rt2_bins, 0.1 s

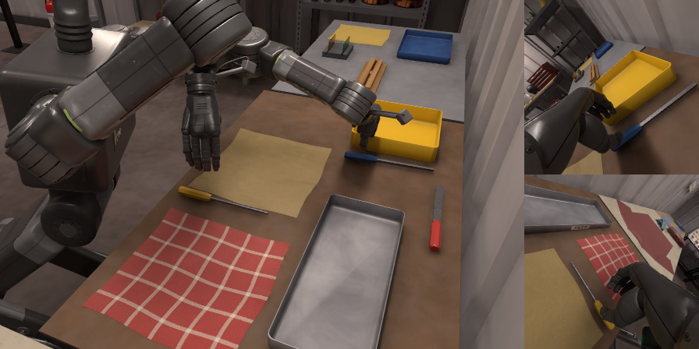R 294 -55 107, 0 0 -100, 5 -100 0, 35, tips 15 22 124, 21 72 125, 4 72 125, -12 72 122, -28 74 109. L 669 84 64, 11 22 -97, -46 -86 -25, 35, tips 15 -22 124, 21 -72 125, 4 -72 126, -12 -73 122, -28 -75 109. Base. Camera 373 -801 607, 3 81 -59, 100 -4 0

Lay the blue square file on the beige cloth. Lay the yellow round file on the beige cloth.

0 123 127 121 128 128 113 163 128 128 128 128 128 128 128 128 128 128 128 128 128 128 128 128 128 128 128 128 128 163 128 128 128 128 128 128 128 128 128 128 128 128 128 128 128 128 128 128
